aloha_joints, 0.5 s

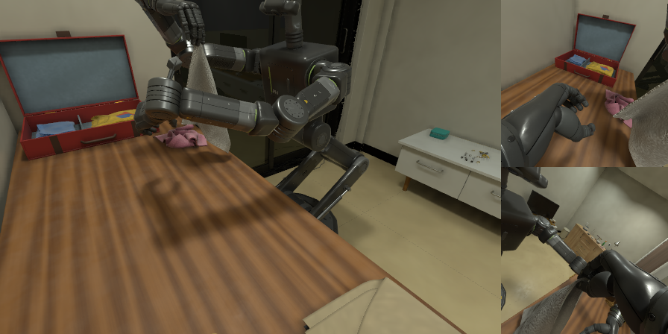R joints 109 7 -43 56 127 -101 -46, 464 36 387, -21 35 -91, -46 79 41, 0, tips 17 40 125, 22 54 126, 3 48 126, -13 47 121, -28 49 109. L joints 91 23 -49 46 112 -89 -10, 616 100 187, -52 -50 -69, -66 75 -5, 36, tips 15 -21 124, 21 -72 125, 4 -72 125, -12 -73 122, -27 -75 109. Torso joints 171. Base. Camera 810 853 471, -47 -73 -51, -84 54 0
[1.589, 0.397, -0.860, 0.797, 1.963, -1.561, -0.175, 0.38, 0.015, -0.021, 0.124, 0.021, -0.072, 0.125, 0.004, -0.072, 0.125, -0.012, -0.073, 0.122, -0.027, -0.075, 0.109, 1.900, 0.119, -0.753, 0.971, 2.210, -1.764, -0.805, 0.00, 0.017, 0.040, 0.125, 0.022, 0.054, 0.126, 0.003, 0.048, 0.126, -0.013, 0.047, 0.121, -0.028, 0.049, 0.109, 0.171, 0.000, 0.000, 0.000]

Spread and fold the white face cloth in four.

[1.506, 0.430, -0.848, 1.000, 1.986, -1.521, -0.020, 0.38, 0.015, -0.021, 0.124, 0.021, -0.072, 0.125, 0.004, -0.072, 0.125, -0.012, -0.073, 0.122, -0.027, -0.075, 0.109, 1.900, 0.119, -0.753, 0.970, 2.210, -1.765, -0.805, 0.00, 0.017, 0.057, 0.119, 0.021, 0.045, 0.123, 0.004, 0.043, 0.124, -0.013, 0.047, 0.121, -0.028, 0.049, 0.109, 0.171, 0.000, 0.000, 0.000]
